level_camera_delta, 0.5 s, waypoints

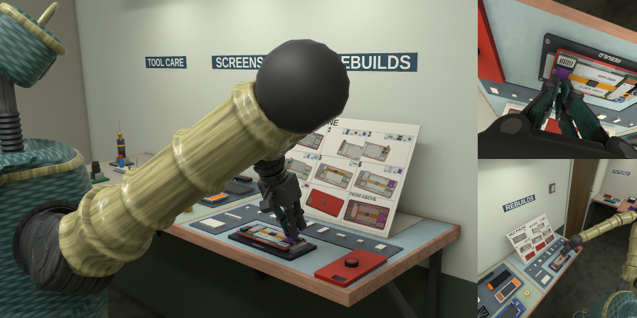R 114 438 1153, 31 91 29, -68 0 73, 6. Camera 494, -1 23 97, 100 4 0

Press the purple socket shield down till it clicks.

R500510500500500500502
